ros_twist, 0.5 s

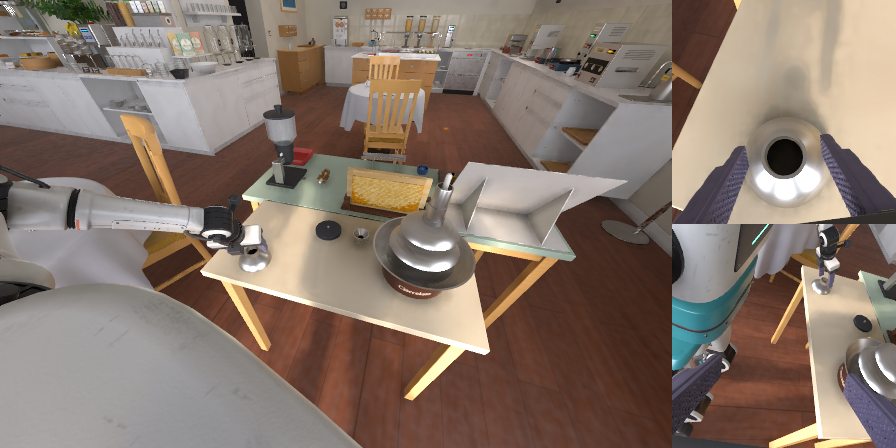R 259 -244 438, 2 74 -67, 96 17 22, 128. L 392 547 53, 36 32 -87, 67 -75 0, 76. Base. Head 34 42. Camera 140 47 602, 62 41 -67, 56 -83 0

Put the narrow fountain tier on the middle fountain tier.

right_twist: {linear: {x: 0.000, y: 0.000, z: 0.000}, angular: {x: 0.00, y: 0.00, z: 0.00}}
right_gripper: {position: 0.128}
left_twist: {linear: {x: 0.001, y: 0.000, z: -0.004}, angular: {x: 0.00, y: 0.00, z: 0.00}}
left_gripper: {position: 0.036}
cmd_vel: {linear: {x: 0.000, y: 0.000}, angular: {z: 0.000}}
head: {pan: 0.00, tilt: 0.00}
